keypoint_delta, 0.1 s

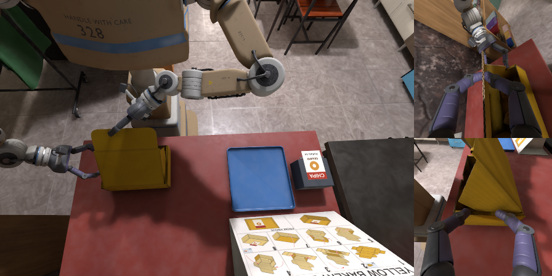R -352 702 179, 80 60 5, 6 0 -100, 47, tips 0 -32 146, 0 31 146. L -268 567 241, -76 40 -50, -4 75 66, 0, tips 0 8 143, 0 -5 143. Base. Camera 800, 4 93 37, 100 -5 0

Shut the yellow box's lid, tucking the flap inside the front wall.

R500509501498502505498503496t500502500i500503501 L499514511500480480500476486t500485492i500523486 B500500500
